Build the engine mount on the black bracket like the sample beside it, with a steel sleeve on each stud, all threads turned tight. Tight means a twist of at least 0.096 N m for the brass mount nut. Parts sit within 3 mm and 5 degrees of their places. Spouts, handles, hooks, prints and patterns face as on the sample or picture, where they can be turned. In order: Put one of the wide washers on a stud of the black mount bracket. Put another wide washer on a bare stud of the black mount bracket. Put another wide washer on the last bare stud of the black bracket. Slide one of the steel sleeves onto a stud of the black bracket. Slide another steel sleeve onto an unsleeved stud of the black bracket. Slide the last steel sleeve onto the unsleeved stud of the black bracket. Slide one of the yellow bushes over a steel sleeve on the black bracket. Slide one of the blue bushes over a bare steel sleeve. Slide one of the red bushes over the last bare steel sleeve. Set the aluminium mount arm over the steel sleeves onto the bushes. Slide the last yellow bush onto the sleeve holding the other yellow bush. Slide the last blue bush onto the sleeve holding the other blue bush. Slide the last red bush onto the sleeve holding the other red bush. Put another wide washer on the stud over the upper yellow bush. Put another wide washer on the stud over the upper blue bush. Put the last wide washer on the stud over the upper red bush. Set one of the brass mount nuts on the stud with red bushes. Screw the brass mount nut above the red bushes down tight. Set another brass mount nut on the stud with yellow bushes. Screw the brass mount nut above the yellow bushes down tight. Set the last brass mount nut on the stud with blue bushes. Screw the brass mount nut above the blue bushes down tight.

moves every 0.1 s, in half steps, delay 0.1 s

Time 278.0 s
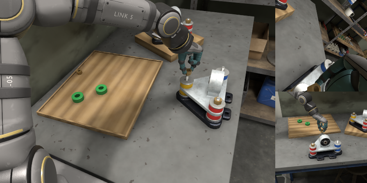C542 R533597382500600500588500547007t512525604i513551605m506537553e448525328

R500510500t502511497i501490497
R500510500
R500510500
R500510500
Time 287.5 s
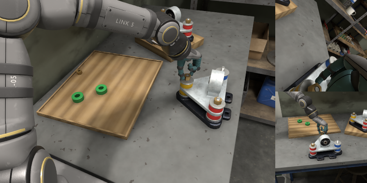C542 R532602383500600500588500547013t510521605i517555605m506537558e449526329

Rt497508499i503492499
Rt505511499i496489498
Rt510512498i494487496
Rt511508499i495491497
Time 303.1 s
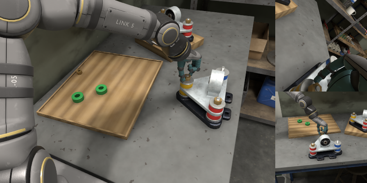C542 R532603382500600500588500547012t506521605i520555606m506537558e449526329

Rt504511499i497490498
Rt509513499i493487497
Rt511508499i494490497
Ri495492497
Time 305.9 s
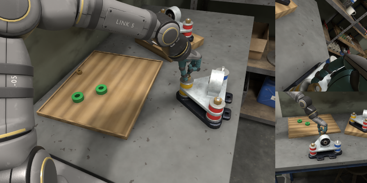C542 R532603382500600501588500547004t506527605i520548605m506537558e449526329

hold
Rt508513496
Ri500488496
Rt503499500i498502500
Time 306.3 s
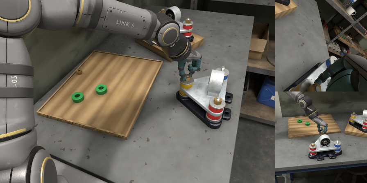C542 R532603382500600501588500547007t512525605i514551606m506537558e449526329

Rt502496500i498505500
Rt500496500
Rt496497499i504503499
Rt490501500i510499500
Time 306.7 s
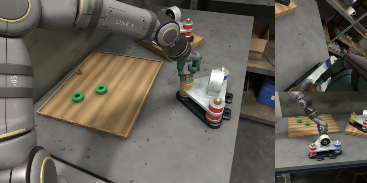C542 R532603382500600501588500547012t514522605i513554606m506537558e449526329

Rt487504500i513496500
Rt490507500i510494500
Rt497508499i503492499
Rt505511499i496489498
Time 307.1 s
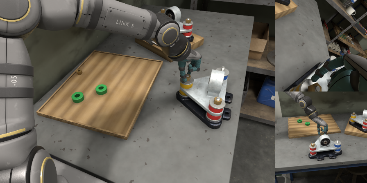C542 R532603382500600500588500547009t502524605i525552606m506537558e449526329

Rt509512498i493487496
Rt510508499i494491497
Rt510508499
Rt510508498
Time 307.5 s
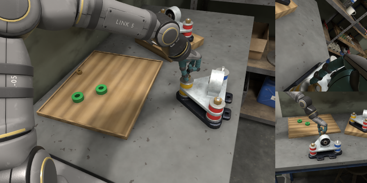C542 R532603382500600500588500547001t503529605i523546605m506537558e449526329

Rt510509497i496492496
Rt510510497i495491496
Rt510511497
Ri496490496
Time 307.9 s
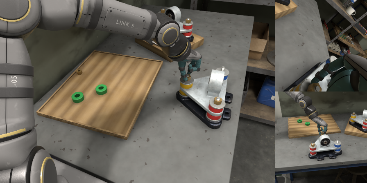C542 R532603382500600501588500547005t507526605i520549606m506537558e449526329

Rt509513496i497489496
hold
Rt504499499i498501500
Rt502496499i499504499
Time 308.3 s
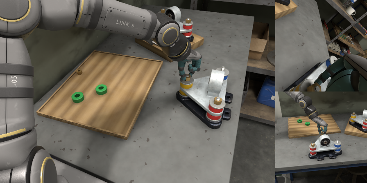C542 R532603382500600501588500547007t513525605i514551606m506537558e449526329

Rt501496499i499505499
Rt497497500i502503500
Rt491499500i507501500
Rt487503500i511497500
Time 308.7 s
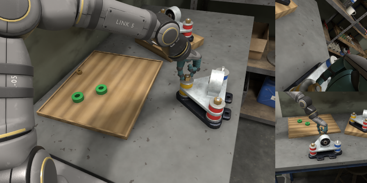C542 R532603382500600500588500547013t514521604i513555605m506537558e449526329

Rt487506500i511494500
Rt494508500i506493500
Rt502510500i499490499
Rt509513499i494487497
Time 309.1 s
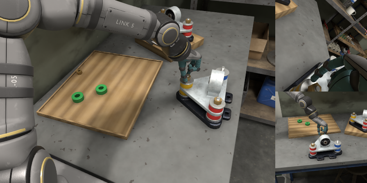C542 R532603382500600500588500547007t500525605i525551606m506537558e449526329

Rt511509499
Ri495492497
Rt510507498i495492496
Rt510508498
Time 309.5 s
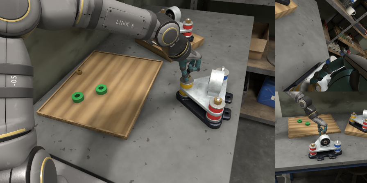C542 R532603382500600501588500547001t504528605i523547606m506537558e449526329

Rt510509497i495491496
Rt510510497
Rt510511496i496490495
Rt509512496i497489496
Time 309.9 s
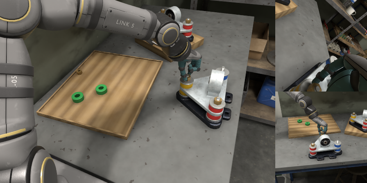C542 R532603382500600501588500547005t507526605i518549606m506537558e449526329

R500500500t508513496
Rt504500500i497501500
Rt503498500i498503500
Rt502496500i498505500
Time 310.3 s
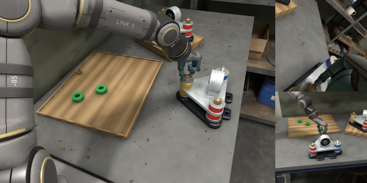C542 R532603382500600501588500547007t513524605i514551606m506537558e449526329

Rt500496499i500503499
Rt494498499i505502499
Rt488502500i510498500
Rt486505500i512495500
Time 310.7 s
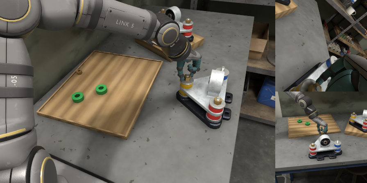C542 R532603383500600500588500547013t513521604i514555605m506537558e449526329

Rt491507500i509494500
Rt500509500i502492499
Rt507512499i496489497
Rt510512498i493487496
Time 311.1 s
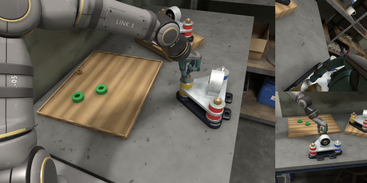C542 R532603382500600500588500547005t501527605i525549605m506537558e449526329

Rt511508499i495491497
R502500501i495492497
Rt510508498
Rt510509497i495492496
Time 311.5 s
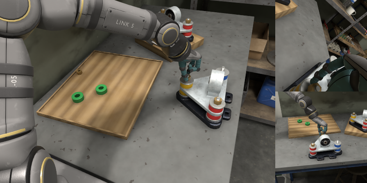C542 R532603382500600501588500547002t504528605i522547605m506537558e449526329

Rt510510497i495491496
Rt510511496
Rt509512496i496490496
Rt508513496
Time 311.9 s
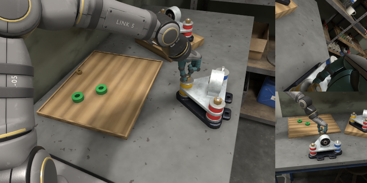C542 R532603383500600501588500547006t509525605i517550606m506537558e449526329

hold
Rt503499500i499502500
Rt502496499i499505500
R500500500i499505500
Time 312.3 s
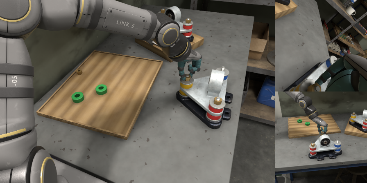C542 R532603382500600501588500547008t513524605i513551605m506537558e449526329

Rt497497500i503503500
Rt490500500i508500500
Rt487504500i512496500
Rt488506500i511494500
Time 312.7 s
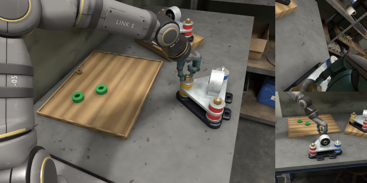C542 R532603383500600500588500547014t511520605i516555606m506537558e449526329

Rt496508500i505492499
Rt503511500i497490498
Rt509513498i493487496
Rt511509499i494491497
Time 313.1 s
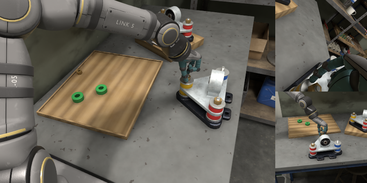C542 R532603382500600500588500547002t501528605i525547605m506537558e449526329

hold
hold
Rt510509497i495492496
Rt510510497
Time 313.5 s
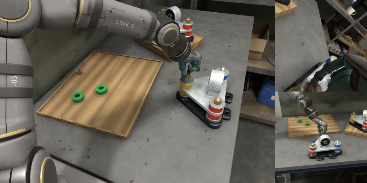C542 R532603382500600501588500547003t505527605i522547605m506537558e449526329

Rt511510496i495491496
Rt510512496i496490496
hold
Rt507513496
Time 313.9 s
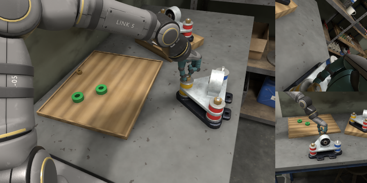C542 R532603382500600501588500547007t510525605i517550606m506537558e449526329

Rt503500499i498501500
Rt502497499i498504500
Rt501496500i498505500
Rt499497500i501503500
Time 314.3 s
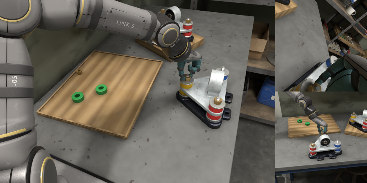C542 R532603382500600501588500547009t513523605i513552606m506537558e449526329

Rt493499500i506501500
Rt488502500i511497500
Rt487505500i512495500
Rt492507500i507494500
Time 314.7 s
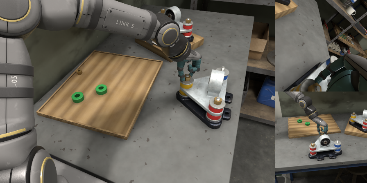C542 R532603382500600500588500547013t508521605i518555606m506537558e449526329

Rt501510499i500491498
Rt508512499i495488497
Rt510512498i494487496
Rt510508499i495492497
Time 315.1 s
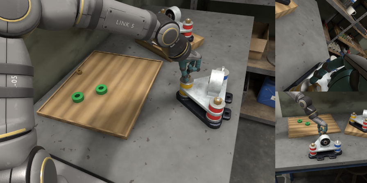C542 R532603382500600500588500547001t502528604i524547605m506537558e449526329

Rt510508499
Rt511508498i495492496
Ri495491496
Rt510510497i494491496
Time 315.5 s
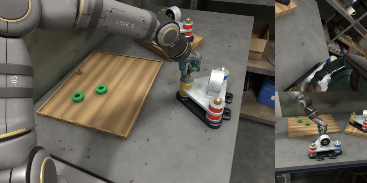C542 R532603382500600501588500547003t505527605i522548605m506537558e449526329

Rt510511496
Rt510512496i496490496
hold
hold
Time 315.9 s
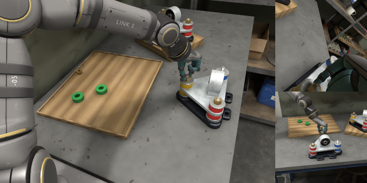C542 R532603382500600501588500547007t511525605i515550606m506537558e449526329

R500500500t502499500i498502500
Rt502496500i499505500
Rt500496500
Rt495497499i504503499
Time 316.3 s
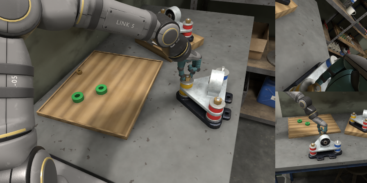C542 R532603382500600501588500547010t514523605i513553606m506537558e449526329

Rt489501500i509499500
Rt487504500i512496500
Rt490507500i509494500
Rt497508499i503492499
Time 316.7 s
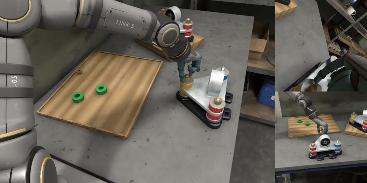C542 R532603382500600500588500547012t505522605i521554606m506537558e449526329

Rt505511499i496489498
Rt510512498i494487496
Rt511508499i495491497
hold
